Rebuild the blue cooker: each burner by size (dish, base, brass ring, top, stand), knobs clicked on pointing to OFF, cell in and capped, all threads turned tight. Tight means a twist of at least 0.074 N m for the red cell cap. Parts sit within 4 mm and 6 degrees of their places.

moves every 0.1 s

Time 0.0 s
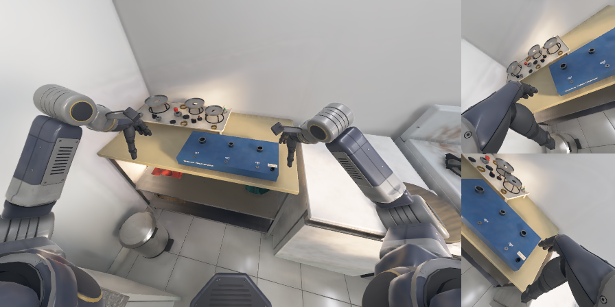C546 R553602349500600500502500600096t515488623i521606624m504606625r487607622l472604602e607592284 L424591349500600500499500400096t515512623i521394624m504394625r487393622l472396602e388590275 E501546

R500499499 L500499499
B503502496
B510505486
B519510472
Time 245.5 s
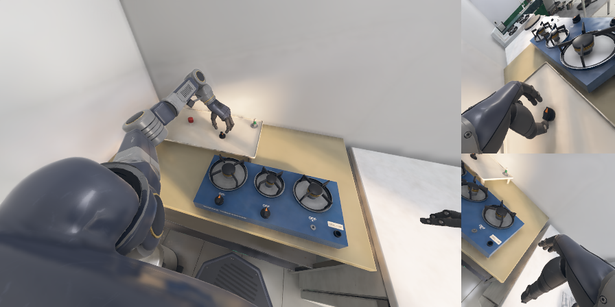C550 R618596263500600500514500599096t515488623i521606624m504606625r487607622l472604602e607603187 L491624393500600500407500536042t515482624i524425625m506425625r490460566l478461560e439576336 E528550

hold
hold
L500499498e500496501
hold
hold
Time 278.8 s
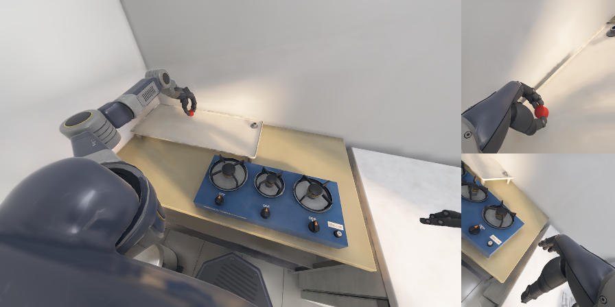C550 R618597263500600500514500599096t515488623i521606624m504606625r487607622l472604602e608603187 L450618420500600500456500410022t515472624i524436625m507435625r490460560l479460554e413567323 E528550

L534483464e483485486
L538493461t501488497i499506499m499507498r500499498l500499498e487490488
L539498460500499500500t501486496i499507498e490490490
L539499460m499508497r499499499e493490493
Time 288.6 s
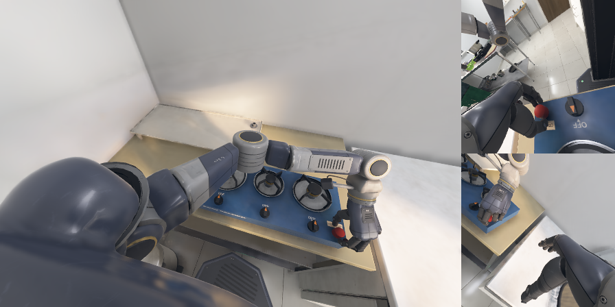C550 R634596241500600500514500599096t515488623i521606624m504606625r487607622l472604602e600603178 L586632279500600501482499598034t515478624i523429626m506429625r490460566l479461559e510578319 E528550

L499499498499452499500e464504528
L499499498499454499500
L499499499499457500500
L498499499499461500500
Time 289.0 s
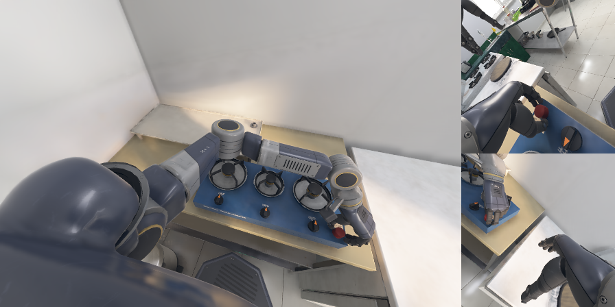C550 R634596240500600500514500599096t515488623i521606624m504606625r487607622l472604602e600603178 L587631279500600500423500564034t515478624i523429626m506429625r490460566l479461559e497577329 E528550

L498499499500463500500e494497504
L498499499500461500500e498519495
L499500498500459499500e502538486
L500499500500456499500e510537479
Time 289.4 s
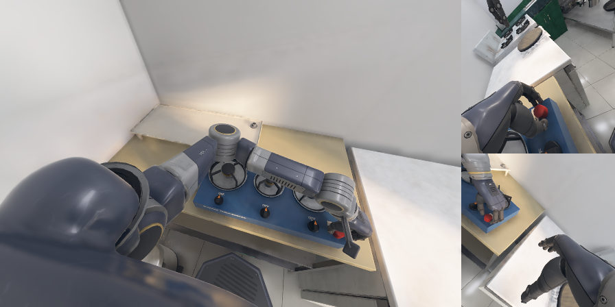C550 R634597241500600500514500599096t515488623i521606624m504606625r487607622l472604602e600603178 L586631279500600500401500512034t515478624i523429626m506429625r490460566l479461559e496584327 E528550

L500499501500451500500
L499500500500448501500
L499500500501448501500e536503469
L499500500501448500500t500496500i500506499m500504500
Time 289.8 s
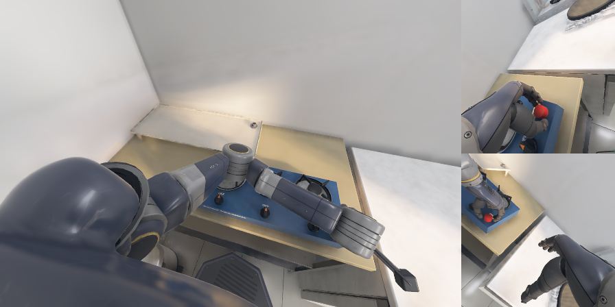C550 R634597241500600500514500599096t515488623i521606624m504606625r487607622l472604602e600603178 L587631279500600499420499441034t515478624i523429626m506429625r490460566l479461559e507591316 E528550

L499499500501448500500e536498461
L497500499501459501500t500496500i500506500m500504500
L497499499501480501500t500496500i500504500m500504500
Li500504500m500504500
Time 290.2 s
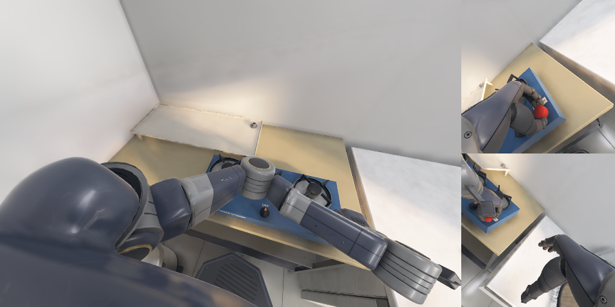C550 R634597241500600500514500599096t515488623i521606624m504606625r487607622l472604602e600603178 L587631279501600500464500407025t516473624i524435625m507433625r490460566l479461559e517590305 E528550

L497500500t499496500i500499500m500499500
R498499500 Lt500495499i500503499m500502499r500500499
L498501499500512501500t500488496i499506498m499506497r500500497l500500498
L498501500500533501500t501483494i498510497m499510496l501500497
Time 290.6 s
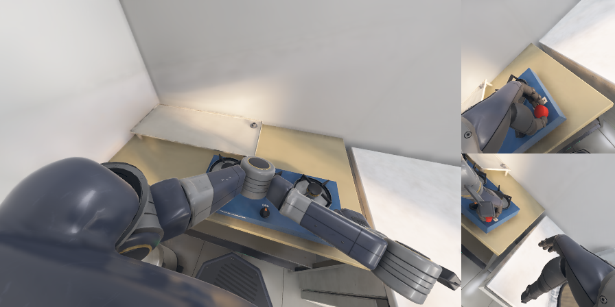C550 R634597241500600500514500599096t515488623i521606624m504606625r487607622l472604602e600603178 L587631279500600500458500409022t516472624i524435625m506433625r490460565l479461559e516591306 E528550

L498500500500548500500t501484495m499509497r500500497e469499537
L497500501500553500500r500500497l501499497
L498500501499553500500r500500497e465496533
L498500500499552500500r500500497l500500498
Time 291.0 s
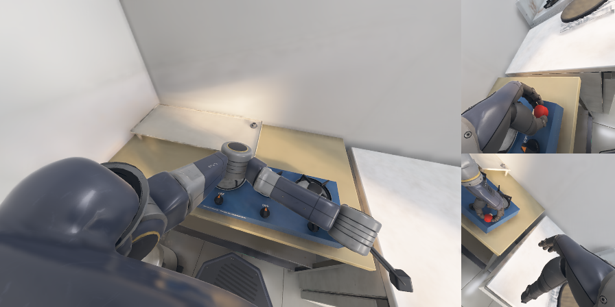C550 R634597241500600500514500599096t515488623i521606624m504606625r487607622l472604602e600603178 L587632279500600500407500464021t517471624i523436625m506435624r490460561l479460555e502590321 E528550

L498500500500549500500t499484496r500500497l500500498e476489522
L498500501500545500500e485484517
L499500501499541500500r500499497l500499498
L499499501499531499500
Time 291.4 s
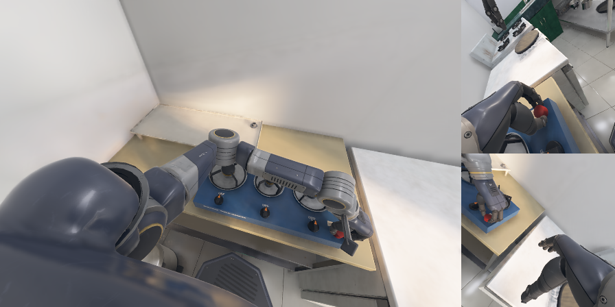C550 R634597241500600500514500599096t515488623i521606624m504606625r487607622l472604602e600603178 L586631279499600500405499531021t516471624i523436625m506435625r490460558l479460553e495585328 E528550

L499499501499521499500
L500500501500515500500t499484495r499499499l500499499
L500500500500513500500
L500499500500513500500e505498498
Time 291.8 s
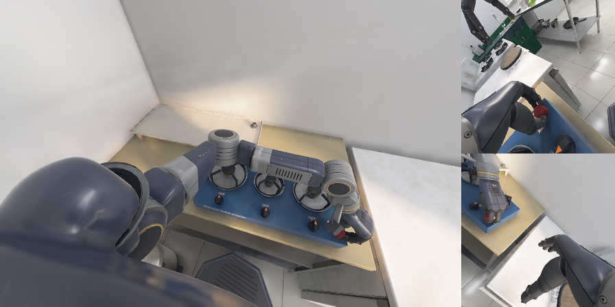C550 R634596241500600500514500599096t515488623i521606624m504606625r487607622l472604602e600603178 L587631279500600500417500555021t516471624i523436625m506435625r490458557l478459551e496586327 E528550

L500499500500513500500t498483495r500498499
L500499500500514500500
L500499500499514500500
L500499500499514500500
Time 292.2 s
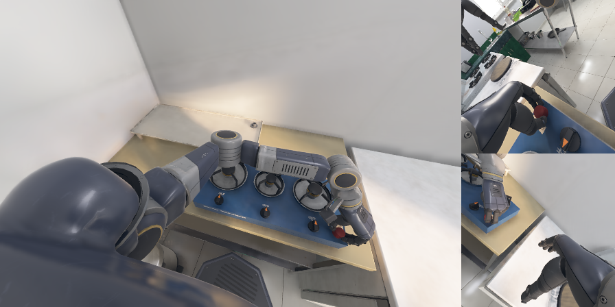C550 R634596241500600500514500599096t515488623i521606624m504606625r487607622l472604602e600603178 L586631279500600500430500571021t515472624i523436625m506435625r490457556l478459551e498585326 E528550

L500499500500515500500
L500499500500516500500
L500499500500516500500e511495494
L500499500500516499500
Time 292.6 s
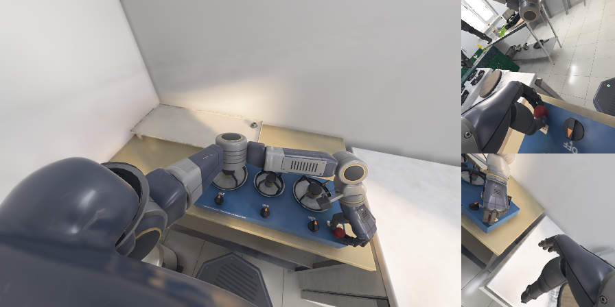C550 R634596241500600500514500599096t515488623i521606624m504606625r487607622l472604602e600603178 L586631279500600500446500584021t515471624i523436625m506435625r490457556l478459551e502585323 E528550

L500499500500515500500
L501499500500520500500
L501500500500535500500
L501500500500545500500t499489497i500505499m500505499
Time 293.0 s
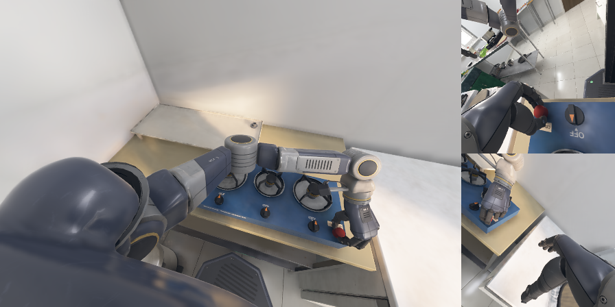C550 R634596241500600500514500599096t515488623i521606624m504606625r487607622l472604602e601603178 L587632279500600500482500598021t515471624i523436625m506435625r490457556l478459551e510583317 E528550

L501499499500544500500t500497500i500501500m500501500
L501499499500540500500t500501500i500499500m500499500
L500499498500532500500t499502500i499498500m500498500
L499499498500517500500t498504500i499497500m500497500
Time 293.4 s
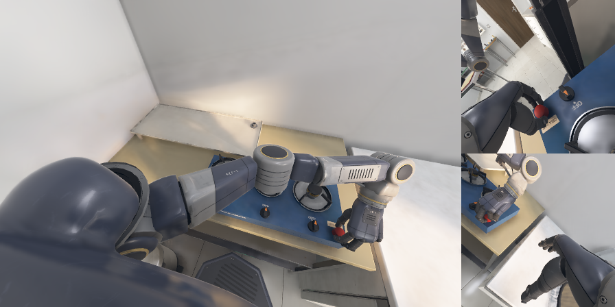C550 R634597241500600500514500599096t515488623i521606624m504606625r487607622l472604602e600603178 L587632279500600500540500592024t517473624i524434625m506433625r490457556l478459551e526575300 E528550

Lt498504500i499497500m500496500
Lt498504500i500497500m500497500
Lt500503500r500501502l500501502
Li501498500r500500504l501503503
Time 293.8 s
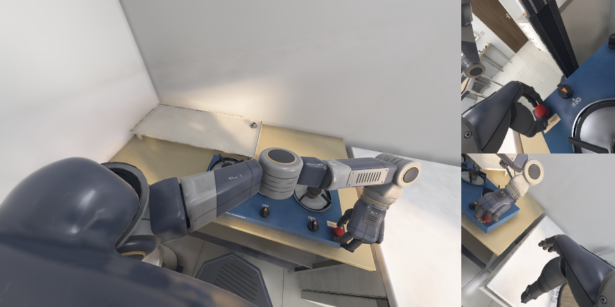C550 R634597241500600500514500599096t515488623i521606624m504606625r487607622l472604602e600603178 L587632279500600500544500590032t515477624i523431625m506430625r490457556l478459551e527574297 E528550

L498499499500499500500r500501504l500502505
L498499499501488500500m501499500r500503504l500501503e488503519
L497500500501474500500i500499500r500503504l500500502
L496501500500466500500r500501504l501500502
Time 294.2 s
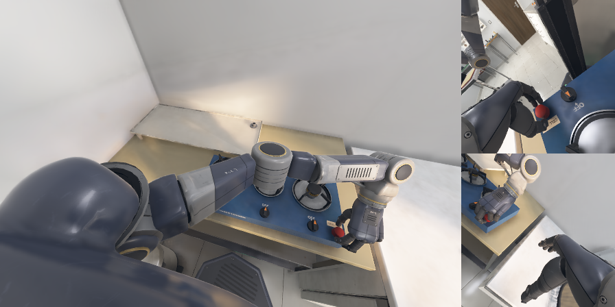C550 R634597241500600500514500599096t515488623i521606624m504606625r487607622l472604602e600603178 L587632279500600501532499595034t515478624i524429625m506429625r490459561l478461556e521576306 E528550

L497500500499458499500r500500504
L498499499499451499500r500500502l501500502e456518539
L499498499500449499500r500500502l500500502
L498499499500451500500
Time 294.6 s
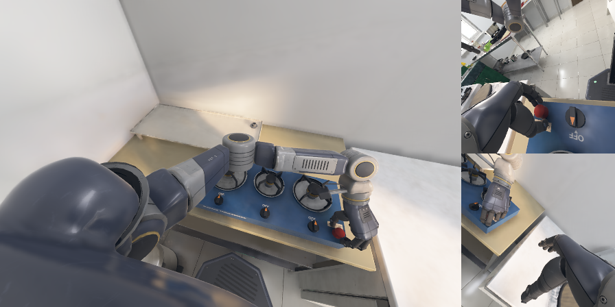C550 R634597241500600500514500599096t515488623i521606624m504606625r487607622l472604602e600603178 L587632279500600501458499591035t515478624i524429625m507428625r490460565l479461558e504584322 E528550

L498499498499453500500
L499500498499456499500
L498500498500457499500e487516500
L498499498500456500500e494536485
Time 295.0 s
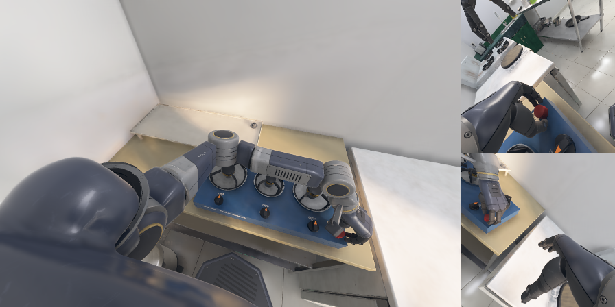C550 R634597241500600500514500599096t515488623i521606624m504606625r487607622l472604602e600603178 L586632279500600501410500544035t515478624i524429625m507428625r490460566l478461559e494588327 E528550

L500499499500454500500e502541475
L499500500500451500500
L499500500500448500500
L499499500501446500500
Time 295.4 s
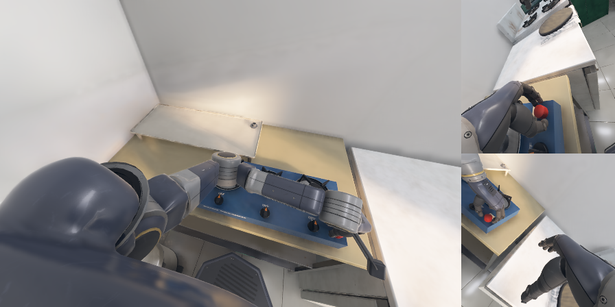C550 R634597241500600500514500599096t515488623i521606624m504606625r487607622l472604602e600603178 L587632279501600499404500473035t515478624i524429625m507428625r490460566l478461559e498600317 E528550

L499500500501446501500t500497500i500502500m500502500e537495472
L498500500500446501500t500495500i500505500m500505500
L498499500501448501500t500495500e536491464
L497500499501464501500t499495500i500505500m500505500
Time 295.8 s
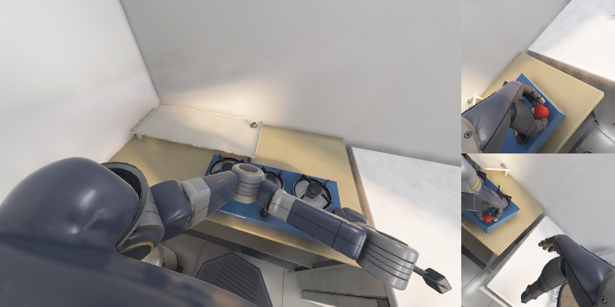C550 R634596241500600500514500599096t515488623i521606624m504606625r487607622l472604602e600603178 L587631279501600499445500417028t516475624i524432625m507431625r490460566l478461559e513598303 E528550

Lt499496500i500505500m500505500
Lt500496500i500505500m500501500
Lt500497499i500501499m499502499
L498500499500501500500t501490497i499504498m499505497r500500498l500499499
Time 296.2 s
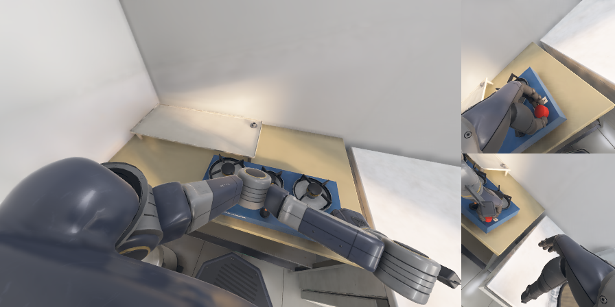C550 R634596241500600500514500599096t515488623i521606624m504606625r487607622l472604602e600603178 L586631279500600500464500407024t516472625i524435626m507433626r490460566l478461559e515597300 E528550

L498500499500518500500t501483494i499507497m499509496r500500497l501500497
L498500500500539501500i499508498l501499497e476503529
L498499501500550501500t500486496m500508498r500500497
L498499500500552500500t500485496r500500497l501499498e466501534
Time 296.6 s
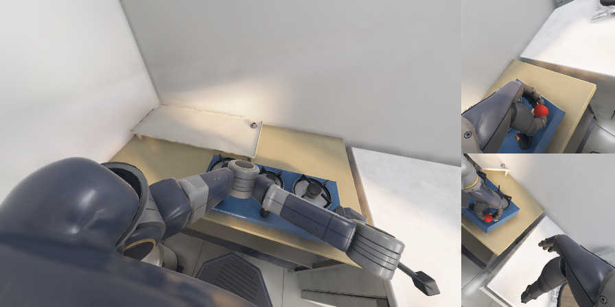C550 R634597241500600500514500599096t515488623i521606624m504606625r487607622l472604602e600603178 L586632279499600500425499434021t516471624i524435625m506434625r490460563l479460556e507599310 E528550

L498499500500541499500t501483495i498509497m500508497l500500498
L499499500500527499500r500500497l500500498
L499499500500520500500l500500498
L499499500499518500500t500483495i499508498r500499497l500499498
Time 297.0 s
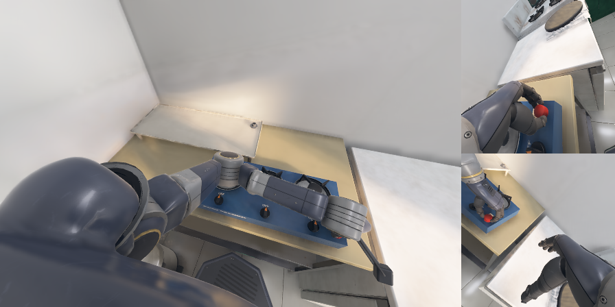C550 R634597241500600500514500599096t515488623i521606624m504606625r487607622l472604602e600603178 L586632279500600501403500477021t516471624i524436625m506434625r490460560l479460554e498599318 E528550

L499499500499517500500
L499499500500518500500e494494508
L499499500500526500500r499499498l500499498
L499500500500537500500
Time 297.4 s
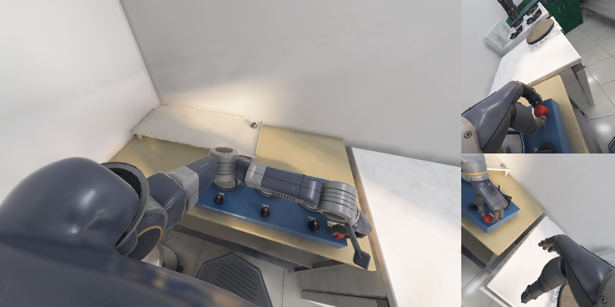C550 R634597241500600500514500599096t515488623i521606624m504606625r487607622l472604602e600603178 L586632279500600500400500509021t515471624i524436625m506434625r490459557l478459552e495597322 E528550

L499500500500543500500
L499499500500544500500r500498499e507485505
L499499500500545500500
L499499500500547500500
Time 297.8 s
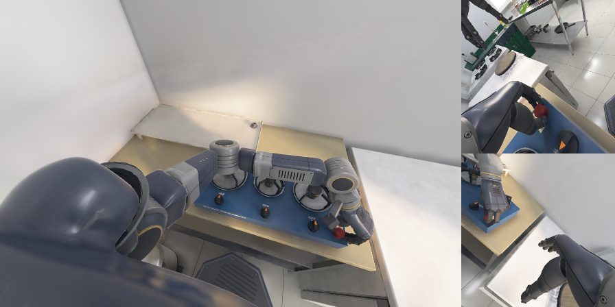C550 R634597241500600500514500599096t515488623i521606624m504606625r487607622l472604602e600603178 L586632279500600501427499568021t515471624i524436625m506435625r490457556l478458551e497592323 E528550

L499499499500549500500
L499499499500552500500
L499499499500553500500t501486496i499507498m500506498
L500499499500547501500t500495498i499503499m500502499e545471463
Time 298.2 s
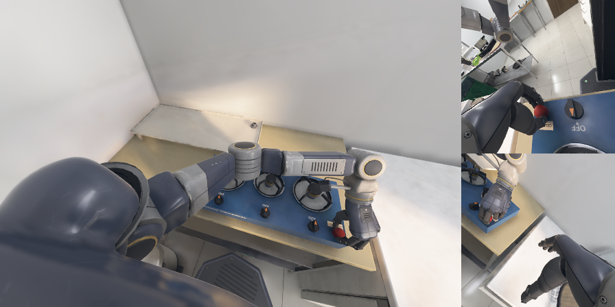C550 R634597241500600500514500599096t515488623i521606624m504606625r487607622l472604602e600603178 L587632279501600500495500600021t515471624i524436625m506435625r490457556l478458551e513584313 E528550

L499499498500541501500t500501500i500499500m500499500
L499499498500536500500t499502500i500498500m500498500
L498498498500522500500t499503500i500497500m500497500
Lt498504500i500496500m500496500
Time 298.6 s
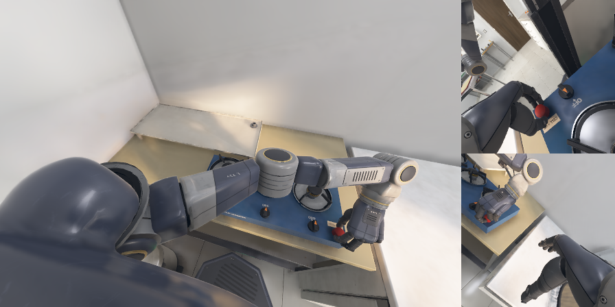C550 R634596241500600500514500599096t515488623i521606624m504606625r487607622l472604602e600603178 L587631279501600499543501591026t517474624i524433625m506432625r490457556l478458551e526575298 E528550

Lt498505500i500495500r500501502l500501501
Lt499503500r500502506l500502505
Lm500499500r500502504l500502504
Li499500500r500501507l501501506
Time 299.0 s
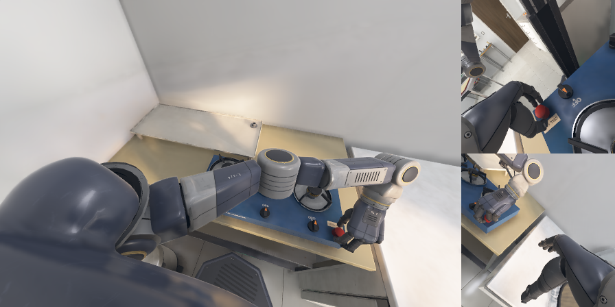C550 R634596241500600500514500599096t515488623i521606624m504606625r487607622l472604602e600603178 L587631279500600499543500590034t515478624i524428625m506429625r490459560l478460554e527575298 E528550

L497500499r500501505
Lr500501505l501500504
Lr500500502
L497499500r500500501
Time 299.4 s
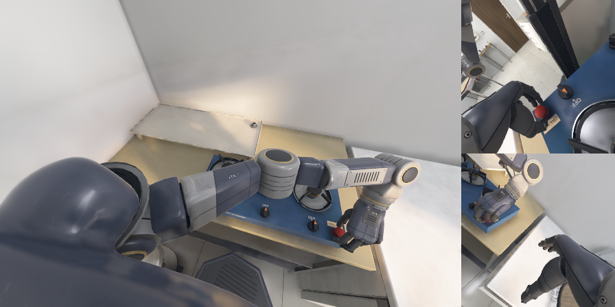C550 R634596241500600500514500599096t515488623i521606624m504606625r487607622l472604602e600603178 L586632279500600500543500590034t515478624i523429625m506429625r490460566l479461559e526575298 E528550

hold
hold
L498501499501485500500
L498501500501469500500e472518537
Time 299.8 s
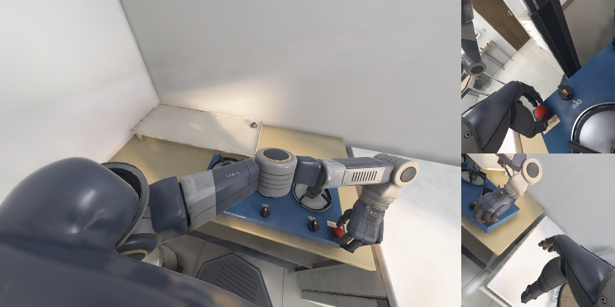C550 R634596241500600500514500599096t515488623i521606624m504606625r487607622l472604602e600603178 L586632279500600501535499594034t515478624i523429625m506429625r490460566l479461559e524577302 E528550

L498500501500460500500
L498499500499454499500
L498499499499450499500e455523534
L498499499500449500500
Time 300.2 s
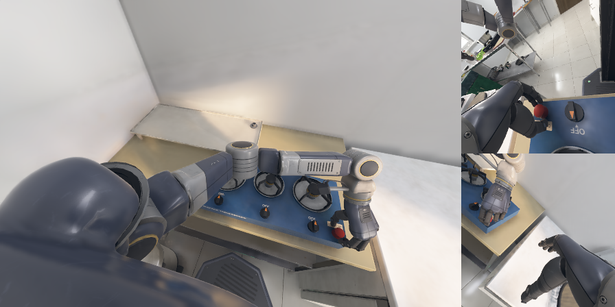C550 R634597241500600500514500599096t515488623i521606624m504606625r487607622l472604602e600603178 L586632279500600501469500595034t515478624i523429625m506429625r490460566l479461559e506587318 E528550

L498499498500451500500
L499499497499452499500e473520507
L499499497499452499500e481534491
L499499499500452500500e490537481
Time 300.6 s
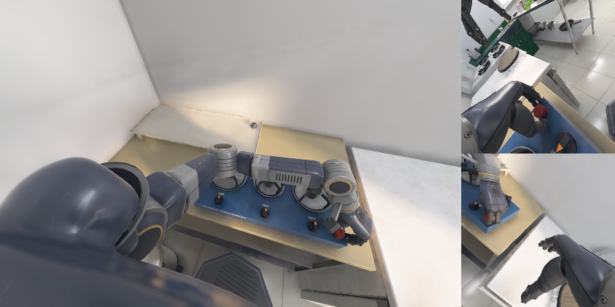C550 R634597240500600500514500599096t515488623i521606624m504606625r487607622l472604602e600603178 L586632279500600500413500549034t515478624i523429625m506429625r490460566l479461559e494597321 E528550

L499499500500451500500
L499499500500450500500
L499500500501448500500
L499500500501447501500
